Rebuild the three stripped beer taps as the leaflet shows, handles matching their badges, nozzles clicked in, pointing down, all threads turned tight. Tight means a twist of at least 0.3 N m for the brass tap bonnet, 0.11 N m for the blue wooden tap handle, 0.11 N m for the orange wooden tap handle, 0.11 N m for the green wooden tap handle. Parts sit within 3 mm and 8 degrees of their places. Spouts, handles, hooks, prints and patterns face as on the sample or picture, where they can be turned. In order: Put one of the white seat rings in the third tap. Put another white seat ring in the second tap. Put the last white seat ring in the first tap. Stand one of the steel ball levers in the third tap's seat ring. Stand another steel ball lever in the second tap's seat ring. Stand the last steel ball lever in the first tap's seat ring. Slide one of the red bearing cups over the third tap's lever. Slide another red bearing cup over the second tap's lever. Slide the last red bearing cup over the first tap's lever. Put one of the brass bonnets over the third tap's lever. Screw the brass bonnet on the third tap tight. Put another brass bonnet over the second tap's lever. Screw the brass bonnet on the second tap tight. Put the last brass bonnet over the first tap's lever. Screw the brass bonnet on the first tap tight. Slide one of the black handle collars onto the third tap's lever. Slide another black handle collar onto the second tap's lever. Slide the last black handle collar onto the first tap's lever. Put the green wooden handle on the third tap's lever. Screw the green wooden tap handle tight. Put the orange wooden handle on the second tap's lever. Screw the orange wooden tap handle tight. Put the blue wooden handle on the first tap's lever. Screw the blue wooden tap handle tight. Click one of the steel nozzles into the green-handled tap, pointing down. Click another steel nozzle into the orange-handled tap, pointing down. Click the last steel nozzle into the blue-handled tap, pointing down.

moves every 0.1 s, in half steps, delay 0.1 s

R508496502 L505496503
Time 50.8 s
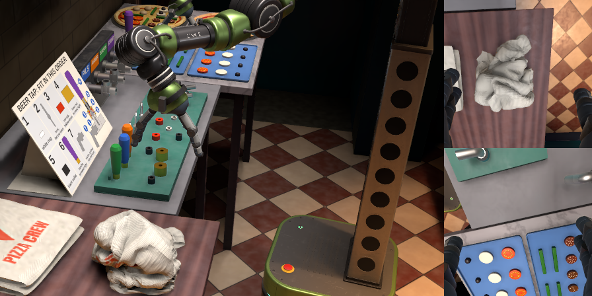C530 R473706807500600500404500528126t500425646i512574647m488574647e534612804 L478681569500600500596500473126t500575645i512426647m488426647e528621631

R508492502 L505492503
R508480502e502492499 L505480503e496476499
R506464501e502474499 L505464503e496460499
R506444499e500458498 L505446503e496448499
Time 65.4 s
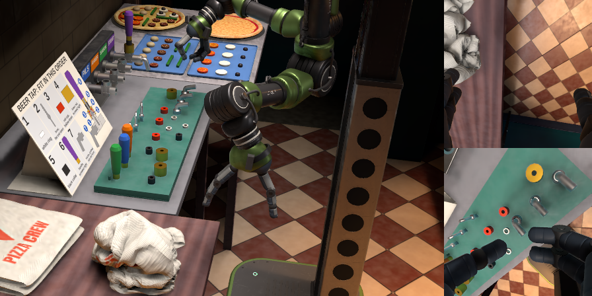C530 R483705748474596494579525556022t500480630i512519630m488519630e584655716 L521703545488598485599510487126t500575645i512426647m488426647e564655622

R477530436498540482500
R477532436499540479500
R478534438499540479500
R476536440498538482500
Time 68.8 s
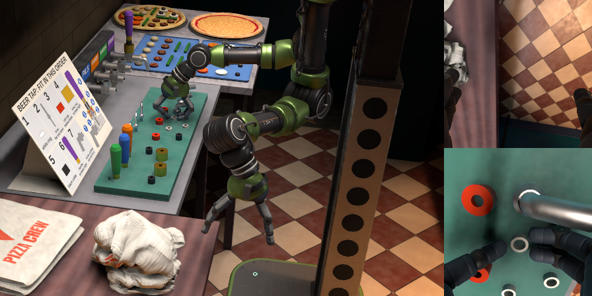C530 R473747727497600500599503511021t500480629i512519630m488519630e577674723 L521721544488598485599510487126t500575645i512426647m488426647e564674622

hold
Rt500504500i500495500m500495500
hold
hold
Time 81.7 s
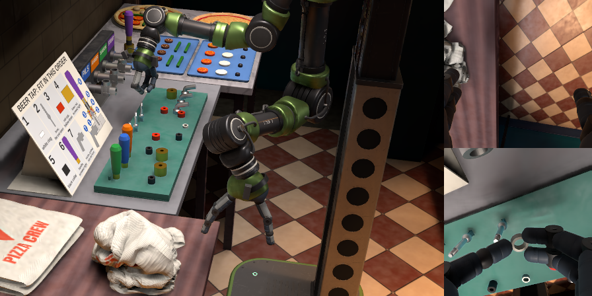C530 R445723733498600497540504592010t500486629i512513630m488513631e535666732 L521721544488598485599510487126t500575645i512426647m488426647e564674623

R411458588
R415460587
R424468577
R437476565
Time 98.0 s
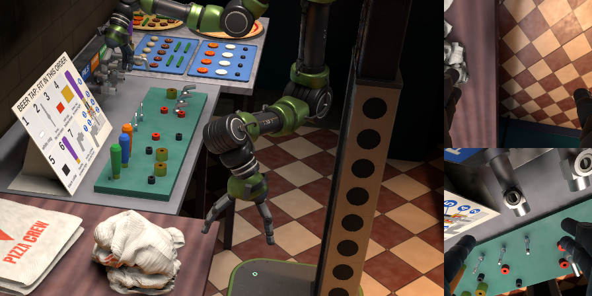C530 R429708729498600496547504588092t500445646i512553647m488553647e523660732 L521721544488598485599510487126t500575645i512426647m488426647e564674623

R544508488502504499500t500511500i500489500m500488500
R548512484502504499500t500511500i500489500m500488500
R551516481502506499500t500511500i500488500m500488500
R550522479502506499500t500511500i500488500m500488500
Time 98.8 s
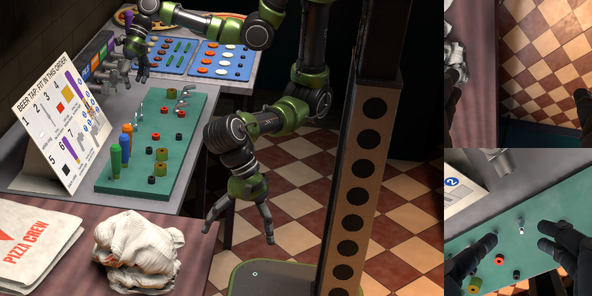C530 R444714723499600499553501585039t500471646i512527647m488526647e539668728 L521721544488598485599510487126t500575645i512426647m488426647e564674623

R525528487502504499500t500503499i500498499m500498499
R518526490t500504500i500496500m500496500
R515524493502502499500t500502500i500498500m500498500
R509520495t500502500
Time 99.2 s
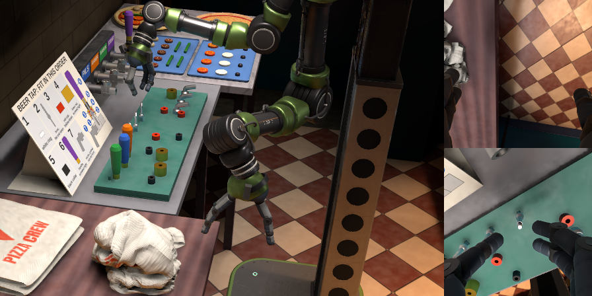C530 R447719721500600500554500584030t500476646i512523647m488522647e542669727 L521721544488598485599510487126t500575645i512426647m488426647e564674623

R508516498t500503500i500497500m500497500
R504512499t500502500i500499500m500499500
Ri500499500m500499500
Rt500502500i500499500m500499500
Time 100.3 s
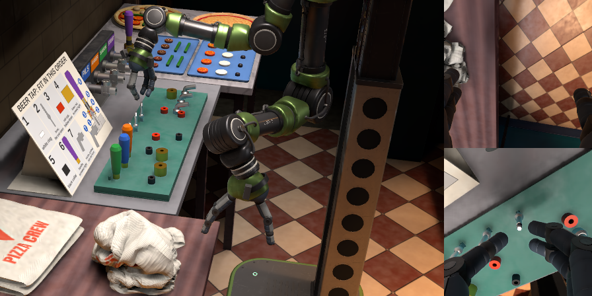C530 R448722721500600500555500584023t500480646i512520647m488520647e543669726 L521721544488598485599510487126t500575645i512426647m488426647e564674623

R503544501
R503558501
R503562501
R503560501
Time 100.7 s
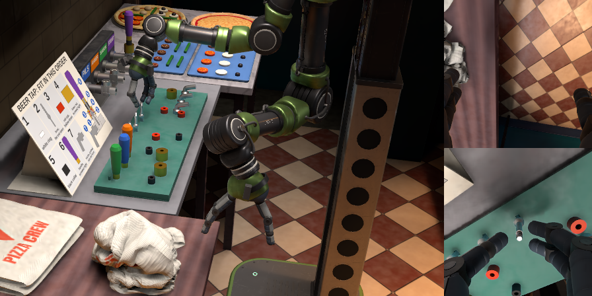C530 R448731721500600500555500583023t500480646i512520647m488520647e543669726 L521721544488598485599510487126t500575645i512426647m488426647e564674623

R503550501
R502540499
R502528499
R502518499
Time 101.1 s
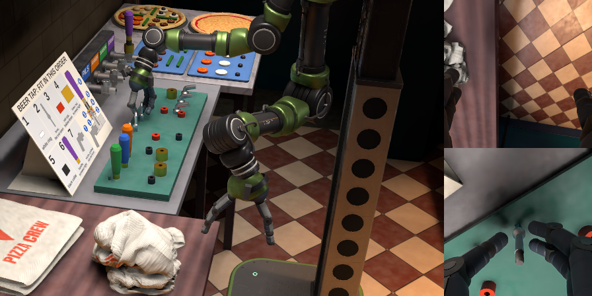C530 R448739721500600500555500583023t500480646i512520647m488520647e542669726 L521721544488598485599510487126t500575645i512426647m488426647e564674623

hold
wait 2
Rt500504500i500496500m500496500
Rt500505500i500495500m500495500
Rt500505500i500495500m500495500
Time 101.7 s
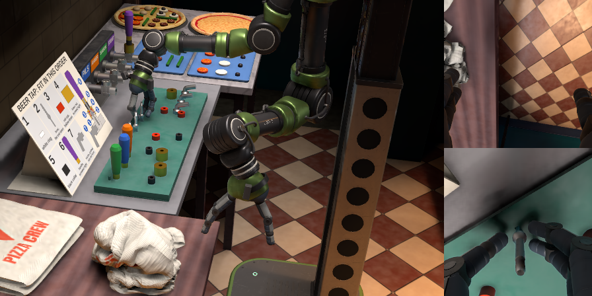C530 R448740721500600500555500583020t500481646i512519647m488518647e542669726 L521721544488598485599510487126t500575645i512426647m488426647e564674623

Rt500505500i500495500m500495500
Rt500505500i500495500m500495500
Rt500505500i500495500m500495500
Rt500501500i500499500m500495500
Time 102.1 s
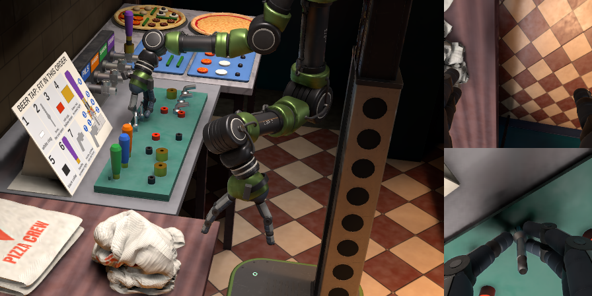C530 R448740721500600500555500583009t500487646i512514647m488513647e542669726 L521721544488598485599510487126t500575645i512426647m488426647e564674623

Rt500502499i500498499m500499499
Rt500505497i500496498m500497498
Rt500506497
Rt500505498m500498499
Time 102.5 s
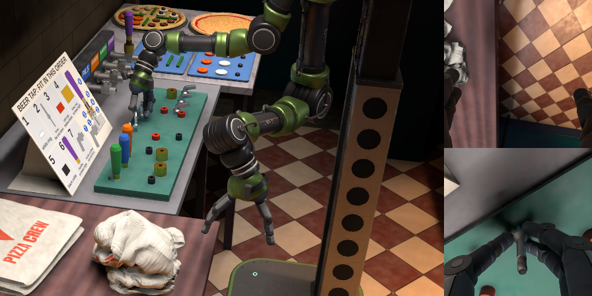C530 R448740721500600500555500583008t500488645i512513647m488511646e542669726 L521721544488598485599510487126t500575645i512426647m488426647e564674623

R501486502t500504499
R501470502
R499446504
R497430511
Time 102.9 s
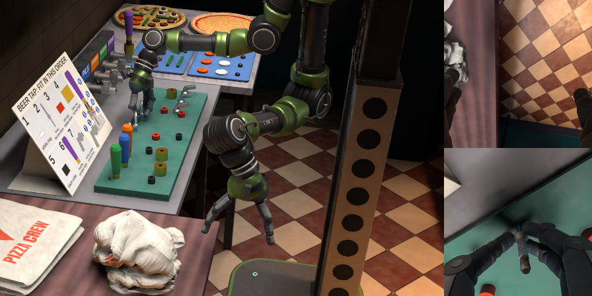C530 R448738721500600500555500583007t500488645i512513647m488512646e543669727 L521721544488598485599510487126t500575645i512426647m488426647e564674623

R489418537m500497499
R477414564502500499500
R465418592t500505498i500495498
R459424606504500499500
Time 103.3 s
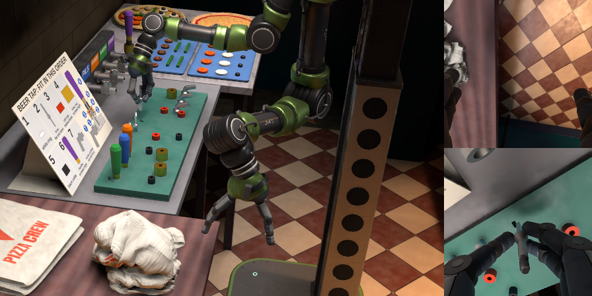C530 R445724728500600501555500583007t500488645i512513647m488512646e539668729 L521721544488598485599510487126t500575645i512426647m488426647e564674623

R458434615503500497500m500496499
R454440618
R455446620503500497500
R454450622
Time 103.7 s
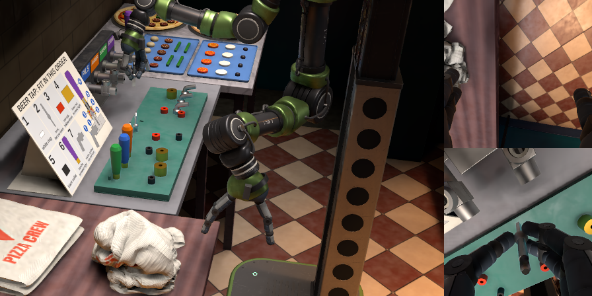C530 R437713748501600502555498583007t500488645i512513647m488511646e527661738 L521721545488598485599510487126t500575645i512426647m488426647e564674623

R456454622504500499500
R455460620504500499500
R461468605
R466476589
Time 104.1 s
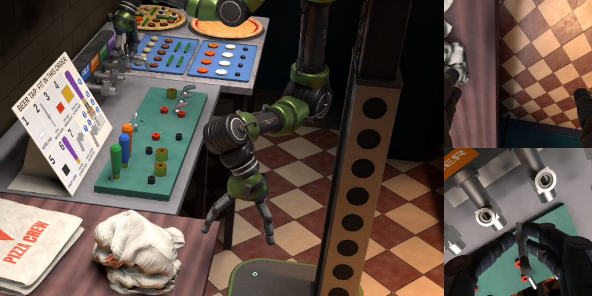C530 R429706769502600503555496583007t500488645i512513647m488511646e515651749 L521721545488598485599510487126t500575645i512426647m488426647e564674623

R478486562502500499500
R486494540
R496500520
hold
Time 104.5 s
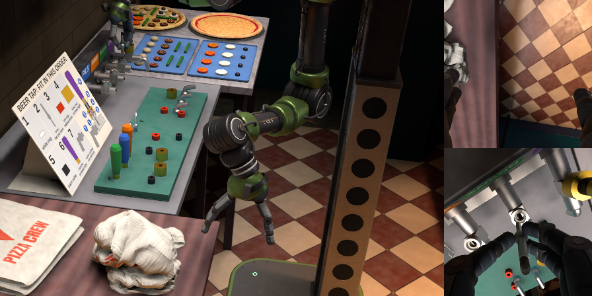C530 R425704780503600504555495583007t500488645i512513647m488511646e510644754 L521721545488598485599510487126t500575645i512426647m488426647e564674623

hold
hold
R501504496
R501510496
R501514496
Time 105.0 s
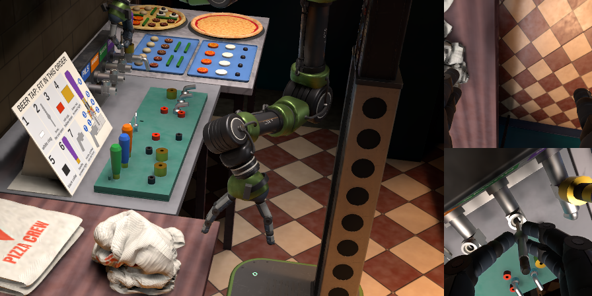C530 R425705780503600504555495583007t500488645i512513647m488511646e510644754 L521721545488598485599510487126t500575645i512426647m488426647e564674623

R501514497
R501510497
R502506499
hold
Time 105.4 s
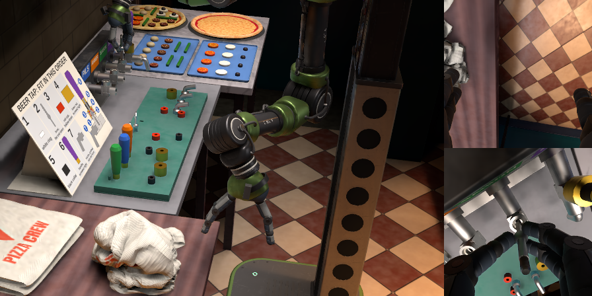C530 R424707780503600504555495583007t500488645i512513647m488511646e510643754 L521721545488598485599510487126t500575645i512426647m488426647e564674623

R504500499
hold
hold
R502498499
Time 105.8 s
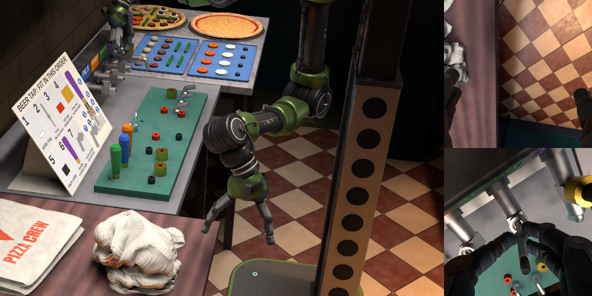C530 R424708780503600504555495583007t500488645i512513647m488511646e510644754 L521721545488598485599510487126t500575645i512426647m488426647e564674623

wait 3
R504498499
R504504499
R504512499
R502520499
R502522499
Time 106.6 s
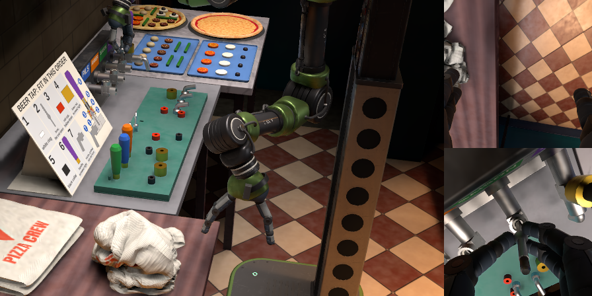C530 R425709780503600504555495583007t500488645i512513647m488511646e510643754 L521721545488598485599510487126t500575645i512426647m488426647e564674623

R502520499
R502518499
R502514499
R504510499
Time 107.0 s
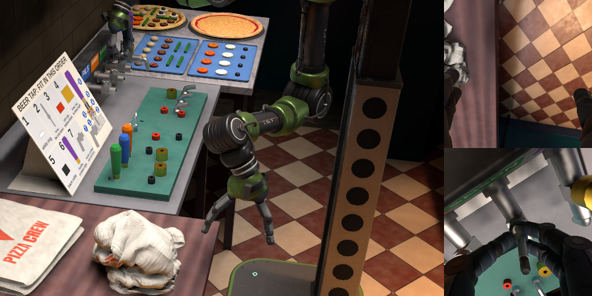C530 R424713780503600504555495583007t500488645i512513647m488511646e509643754 L521721545488598485599510487126t500575645i512426647m488426647e564674623

hold
hold
R502498499
hold
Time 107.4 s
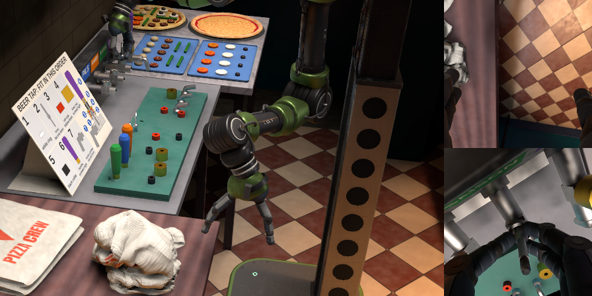C530 R424714780503600504555495583007t500488645i512513647m488511646e509643754 L521721545488598485599510487126t500575645i512426647m488426647e564674623

hold
Rt500503499i500496499m500497499
Rt500501500i500499500m500499500
Rt500499500i500501500m500501500
Rt500498500i500502500m500502500
Rt500497500i500503500m500504500
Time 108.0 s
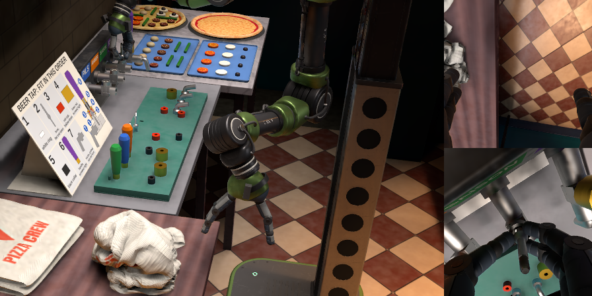C530 R424714780503600504555495583009t500487646i512514647m488512647e509643754 L521721545488598485599510487126t500575645i512426647m488426647e564674623

Rt500496500i500504500m500505500
Rt500494500i500505500m500506500
Rt500495500m500505500
Rt500496500
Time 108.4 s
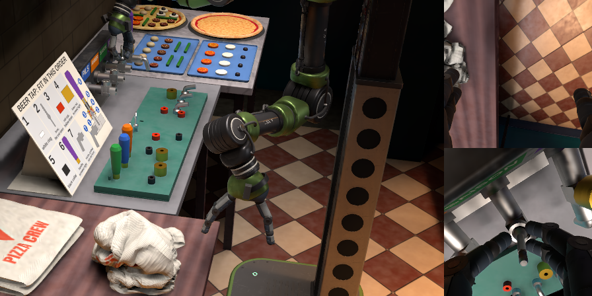C530 R424714780503600504555495583019t500482646i512518647m488517647e509643754 L521721545488598485599510487126t500575645i512426647m488426647e564674623

hold
hold
R502496499
R504496499
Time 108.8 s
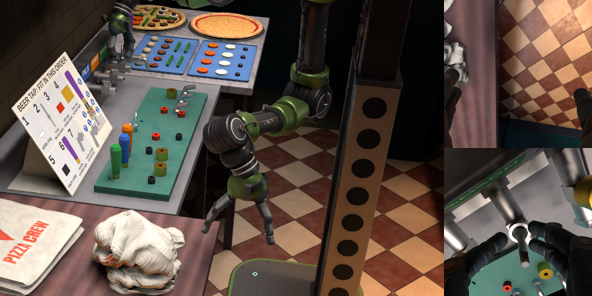C530 R424714780503600504555495583023t500479646i512520647m488519647e509643754 L521721545488598485599510487126t500575645i512426647m488426647e564674623

R514496498
R527498493
R543498484
R555500467
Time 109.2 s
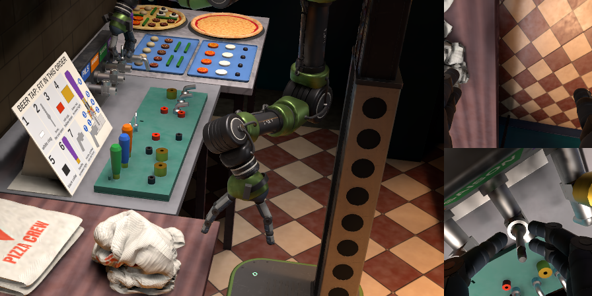C530 R427714779503600504555495583023t500479646i512520647m488520647e513647753 L521721545488598485599510487126t500575645i512426647m488426647e564674623

R557500437
R554502409498500501500
R547504386
R537504376
